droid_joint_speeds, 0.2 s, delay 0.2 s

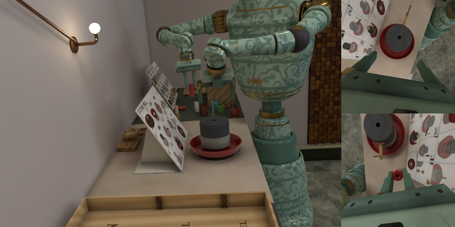R joints 81 62 -87 131 99 -85 42, 385 -203 262, 16 21 -96, 79 -61 0, 25. L joints 83 12 -79 57 136 -112 -55, 528 42 270, -30 -29 -91, -70 71 1, 110. Torso joints 367. Base. Camera 1510 770 603, -67 -68 -30, -68 72 -10

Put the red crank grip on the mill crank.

[0.04, -0.56, -0.10, 0.02, -0.08, -0.15, 0.47, 0.85, 0.00, -0.01, 0.00, 0.00, 0.00, 0.00, 0.00, 0.00, 0.000, 0.000, 0.000, 0.00]
